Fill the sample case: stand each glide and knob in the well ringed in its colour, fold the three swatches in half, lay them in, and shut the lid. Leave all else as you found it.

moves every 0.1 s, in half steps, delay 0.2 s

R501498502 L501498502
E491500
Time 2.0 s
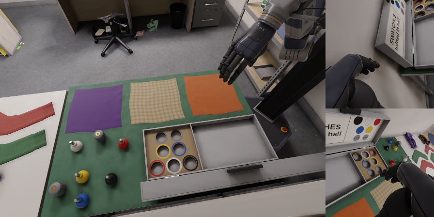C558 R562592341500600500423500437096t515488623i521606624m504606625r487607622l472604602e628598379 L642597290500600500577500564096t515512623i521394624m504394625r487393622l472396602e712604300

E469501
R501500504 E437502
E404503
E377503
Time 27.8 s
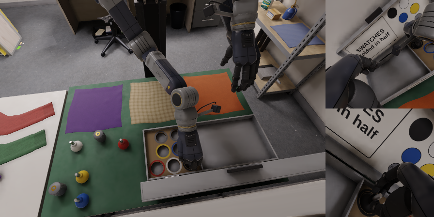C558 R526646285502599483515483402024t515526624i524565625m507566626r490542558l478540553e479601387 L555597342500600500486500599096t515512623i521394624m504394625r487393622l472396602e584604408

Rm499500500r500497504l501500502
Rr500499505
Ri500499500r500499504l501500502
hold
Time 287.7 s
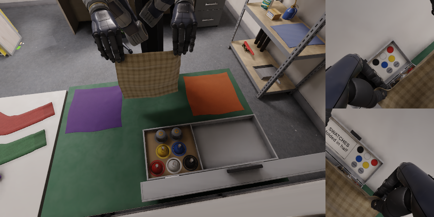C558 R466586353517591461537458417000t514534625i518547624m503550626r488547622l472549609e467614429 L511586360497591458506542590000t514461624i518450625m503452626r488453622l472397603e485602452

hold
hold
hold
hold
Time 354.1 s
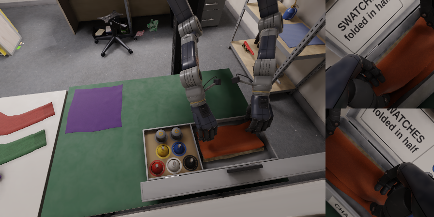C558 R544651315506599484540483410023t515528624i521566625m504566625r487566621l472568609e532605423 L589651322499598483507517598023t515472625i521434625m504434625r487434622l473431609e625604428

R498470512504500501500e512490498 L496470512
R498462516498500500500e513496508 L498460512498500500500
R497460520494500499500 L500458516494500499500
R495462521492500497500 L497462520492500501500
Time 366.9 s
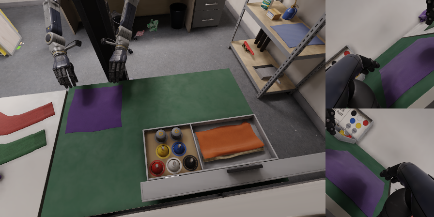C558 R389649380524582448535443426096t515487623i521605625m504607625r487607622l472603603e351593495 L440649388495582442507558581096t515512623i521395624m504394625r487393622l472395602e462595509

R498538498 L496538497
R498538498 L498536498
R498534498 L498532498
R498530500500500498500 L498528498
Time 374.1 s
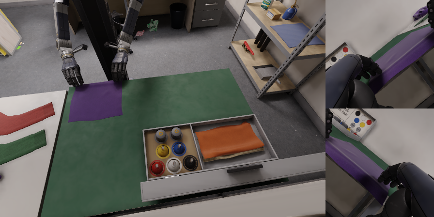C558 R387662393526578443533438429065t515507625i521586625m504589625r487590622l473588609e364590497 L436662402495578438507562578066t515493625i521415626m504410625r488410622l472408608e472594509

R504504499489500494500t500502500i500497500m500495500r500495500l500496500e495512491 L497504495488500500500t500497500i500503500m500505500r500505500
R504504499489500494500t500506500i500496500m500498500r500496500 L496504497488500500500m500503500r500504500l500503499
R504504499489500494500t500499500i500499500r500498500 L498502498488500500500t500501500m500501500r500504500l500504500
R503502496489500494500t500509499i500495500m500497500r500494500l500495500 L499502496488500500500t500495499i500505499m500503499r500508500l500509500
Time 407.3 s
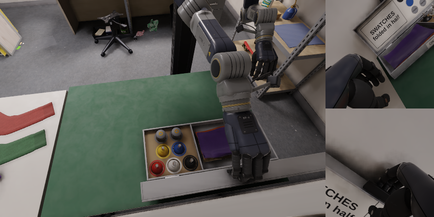C558 R549600271506592461515460409036t515522624i521572625m504573625r488573622l472575609e527570392 L599627371498594466506534594023t515472624i521434625m504434625r488434622l472432609e623618483

R496498516504500501500
R496498516
R496496514504500501500m500499500r500498499
R496496516i500498500
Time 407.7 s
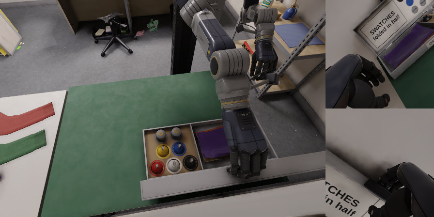C558 R549600273506593463516462409037t515522624i521573625m504573626r488574622l472575609e529571393 L599628371498594466506534594023t515472624i521434625m504434625r488434622l472432609e623618483

R496496516504500501500
R496494514r500498500
R496494514504500501500m500498499
R496494514i500498500
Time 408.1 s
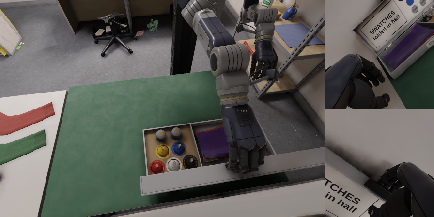C558 R548600276506594466516465408037t515521624i521573626m504573626r487574621l472575609e531572395 L599627371498594466506534594023t515472624i521434625m504434625r488434622l472432609e623618483

R496494514504500499500r500498500
R496494514504500501500
R496494514504500501500i500498499m501499500
R496494514504500501500
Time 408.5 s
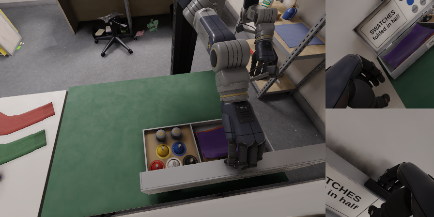C558 R548599278506595468516467407036t515521624i521572626m504572625r487573622l472575609e532572395 L599628371498594466506534594023t515472624i521434625m504434625r488434622l472432609e623618483

R496494514506500501500
R496494514r500499499
R496494512502500500500i500499500
R497496508502500500500m499499500
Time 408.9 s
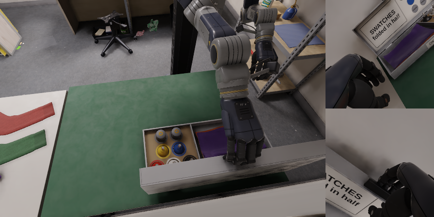C558 R548599281505596471516471406036t515521624i521572625m505572625r487572622l472575609e533572396 L599628371498594466506534594023t515472624i521434625m504434625r488434622l472432609e623618483

hold
hold
R497494508t500506500i500499500r500501500l500493500
R498492512502500500500t500512500i500501500l500488500
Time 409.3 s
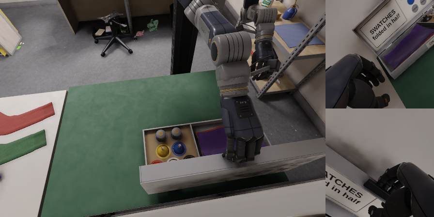C558 R548598282505596473517473405036t515521624i521572625m504572625r487572621l472575609e533572396 L599627371498594466506534594023t515472624i521434625m504434625r488434622l472432609e623618483

R498492514t500503500i500499500l500495500
R498494514502500500500t500500499i500497499m500498499
R496498516t500502498i500494499m500496499
R496498516t501506498i500494499r500499500
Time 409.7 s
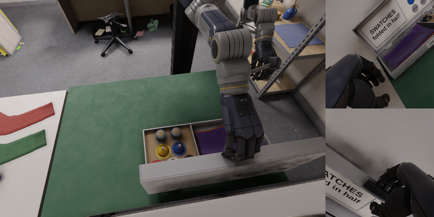C558 R547597283505596474517473405028t515529624i521573625m504573626r487573621l472566609e534572397 L599628371498594466506534594023t515472624i521434625m504434625r488434622l472432609e623618483

R496500518t501507498i500493499m500495499
R495500522498500500500t500505499l501499500
R495502524496500499500i500495499m500497499l501498500e515516522
R495504524494500499500t500502500m500497500l500498500
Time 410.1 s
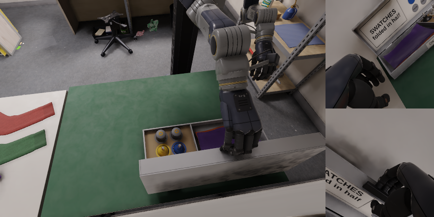C558 R547598286505597474517474405019t516534622i521568625m504568625r487573621l472568609e536575400 L599628371498594466506534594023t515472624i521434625m504434625r488434622l472432609e623618483

R494504528490500499500i500496500r500499500l500498500
R494506531488500498500t500502500i500496500l500498500
R493508535488500498500t500502500i500496500m501497500l500498500
R493512535486500498500t500502500i500496499l500498500
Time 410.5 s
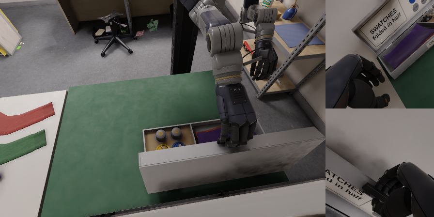C558 R546598291505595468516468407014t516536622i521565625m504566625r487572621l472565609e540582407 L599628371498594466506534594023t515472624i521434625m504434625r488434622l472432609e623618483

R493514537484500496500t500502500i499495499m500497500l500498500
R493516539482500496500t500502499m500497499l500498500
R491520541480500497500l500498500
R490522543480500497500t500502500i500497500l500498500
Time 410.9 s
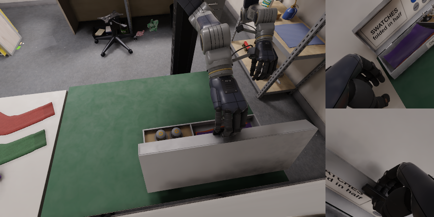C558 R545601299507590458515457411009t516539622i521562624m504563625r487572621l472563609e540593418 L599628371498594466506534594023t515472624i521434625m504434625r488434622l472432609e623618483

R491522541480500495500m500499500
R493524539480500495500
R493526539480500497500t500503500i500496499m500498500l500499500
R493528537480500497500t500503499l500498500e466542556
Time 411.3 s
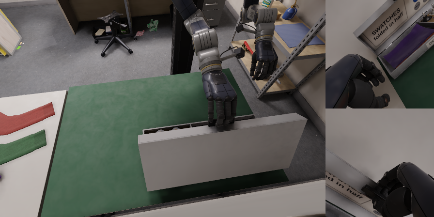C558 R544605307510583445514444419006t516540622i521561625m504561624r487572621l472561609e535605431 L599627371498594466506534594023t515472624i521434625m504434625r488434622l472432609e623618483

R494528533482500496500m500498500
R494526529484500496500t500504499i500496499m500498500
R495522524486500498500l500499500
R496518518488500498500
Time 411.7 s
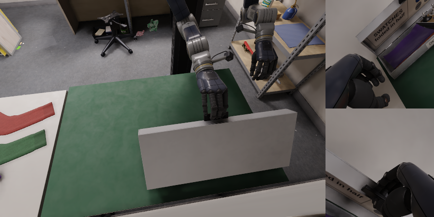C558 R543610313511575434513433426005t516540622i521560625m504560625r487572621l472559609e529612440 L599627371498594466506534594023t515472624i521434625m504434625r488434622l472432609e623618483

R496512512t500505498i500496499m500498499l500499500
R497506506496500499500
R498502502
Rm500498500
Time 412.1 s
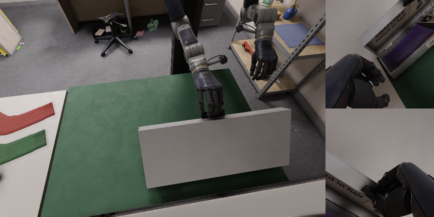C558 R542614317512569428512427432005t516540622i521560625m504560625r487572621l472558609e523616446 L599627371498594466506534594023t515472624i521434625m504434625r488434622l472432609e623618483

hold
hold
R495508505498500498500
R495514509496500498500
R494520513492500499500
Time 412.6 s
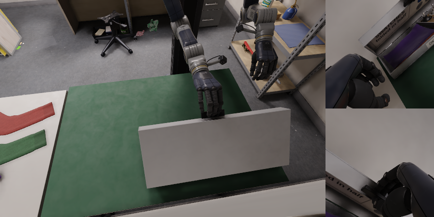C558 R542614317512568427512426433005t516540622i521559625m504560625r487572621l472558609e522617447 L599627371498594466506534594023t515472624i521434625m504434625r488434622l472432609e623618483

R494526517490500499500
R493530521490500497500
R493532521490500497500
R493534519490500499500
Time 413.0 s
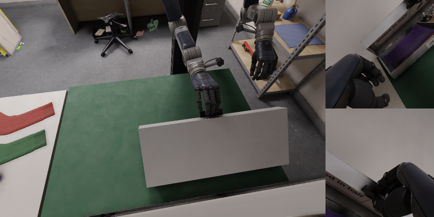C558 R542617320513564424511423437005t516540622i521559625m504560625r487572621l472558609e519619450 L599627371498594466506534594023t515472624i521434625m504434625r488434622l472432609e623618483

R493536519490500499500
R493538519492500499500
R494538517492502499500
R496538516494502499500
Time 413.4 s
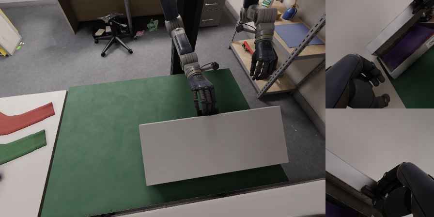C558 R541624324514557419510418444005t517540622i521559625m504560625r487572621l472558609e515620456 L599627371498594466506534594023t515472624i521434625m504434625r488434622l472432609e623618482

R496538516494500499500
R494538513
R494536511498500498500
R497532510t500508498
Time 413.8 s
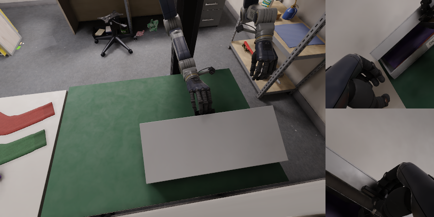C558 R540633329514552416509415449005t517539622i521559625m504559625r487572621l472558609e511621459 L599628371498594466506534594023t515472624i521434625m504434625r488434622l472432609e623618482

R497530508
R497524506
R498522504t500506498i500499500m500499500
R498516502t500505498i499500500
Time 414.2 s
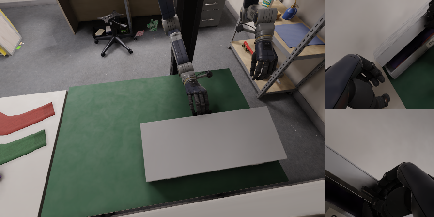C558 R540639330515552416509414449006t517538623i521559625m504559625r487572621l472558609e510622460 L599628371498594466506534594023t515472624i521434625m504434625r488434622l472432609e623618482

R498512500t499503499i500501500m500501500
Rt499502499r500501501
R498502500r500502501
Rt500507498i500499500m500499500
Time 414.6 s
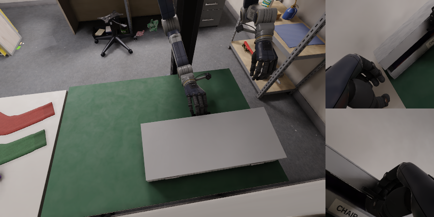C558 R540642331515552416509414449008t516537623i520559625m504559625r488570620l472558609e510622460 L599627371498594466506534594023t515472624i521434625m504434625r488434622l472432609e623618482

Rt500510497i500497500m500498500
Rt500511497
R498502498t500510497l500499500
R498506498t500506498i500499500
R498510498502498500500t499504499m500499500
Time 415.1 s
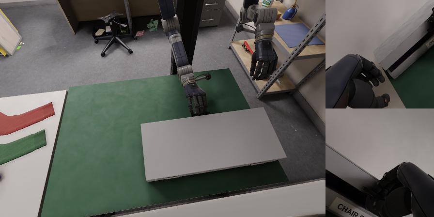C558 R540643331514552416509414449007t517538623i521559625m504559625r488570621l472558609e510622460 L599627371498594466506534594023t515472624i521434625m504434625r488434622l472432609e623618482

R499512496t499502499i500501500
R498512498t499501500i500501500
R498496498500500500500t499501500m500501500
hold
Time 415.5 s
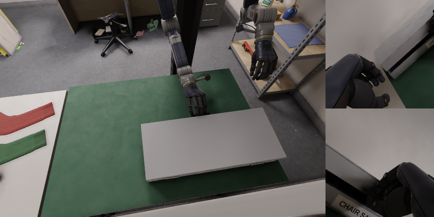C558 R540645332515552416509414449008t516535624i521558625m504558625r488569620l472557609e510622459 L599627371498594466506534594023t515472624i521434625m504434625r488434622l472432609e623618482

Rt499502499r500502501
hold
hold
hold
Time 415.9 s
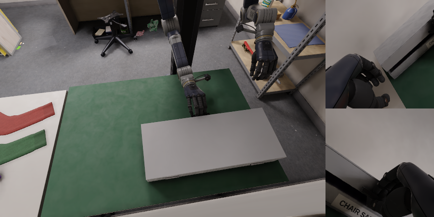C558 R540644331514552416509415449009t516534624i521558625m504558625r488568620l472557609e510622460 L599627371498594466506534594023t515472624i521434625m504434625r488434622l472432609e623618482

R499498496t499502500
R499500496502498498500
R499502496
R498506498502500498500
R498508498t499502499
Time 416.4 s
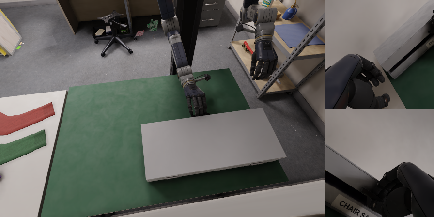C558 R540644331515552416509415449010t516533625i521558624m504558624r488567620l472557609e510622459 L599627371498594466506534594023t515472624i521434625m504434625r488434622l472432609e623618482

R498508498
R498506498
R498506498
R499508496t500502500i500502501
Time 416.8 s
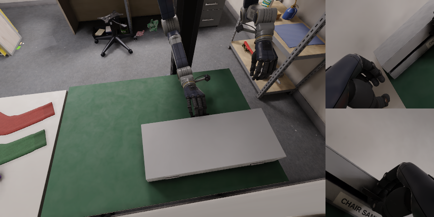C558 R540646332515552416509415448010t515533625i521558625m504558624r488567620l472557609e510622459 L599627371498594466506534594023t515472624i521434625m504434625r488434622l472432609e623618482

R499508496
R499506496
R499506496
R499508496
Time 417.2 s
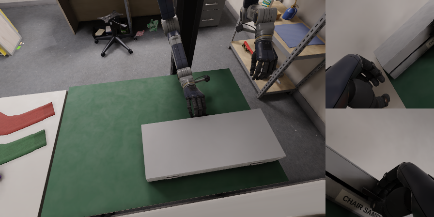C558 R540647332515552416509415449011t515532625i521558625m504558624r488567620l472557609e510622459 L599627371498594466506534594023t515472624i521434625m504434625r488434622l472432609e623618482

hold
R499506496504498501500
hold
hold
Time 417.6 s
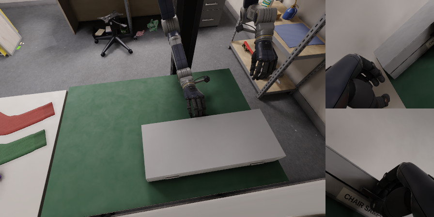C558 R540648332515552416509415449011t515532625i521558625m504558624r488567620l472557609e510622459 L599627371498594466506534594023t515472624i521434625m504434625r488434622l472432609e623618482

hold
R498502500t500501499i500503500m500503501r499504502l500502501
R497502506504500499500t499494500i500511501m500511502r499508502l499510502
R496500514t499484500i500519501m500518501r500513502l499517502
R495496522t500480499i500520500m500521500r500512501l500520500
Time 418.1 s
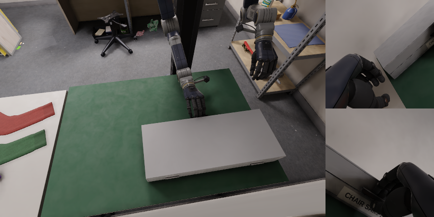C558 R540649332515553416509415448013t515532625i521560625m504559625r488568621l472558610e509622460 L599627371498594466506534594023t515472624i521434625m504434625r488434622l472432609e623618482

R496494528502498500500t500485499i500518499m500517499r500510500
R496490530m500508500l501512498
R497484524i500503500e530488530
R495488520504498501500i500499500e569478531
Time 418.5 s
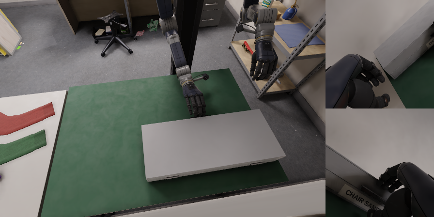C558 R539649336515554417509416446052t515513624i521581625m504581625r488581622l472578610e506622463 L599628371498594466506534594023t515472624i521434625m504434625r488434622l472432609e623618482

R493496521508498501500e567476527
R491496521508498501500i500499500e548480522
R491492521508498501500e536480519
R487486523510498501500e540478519
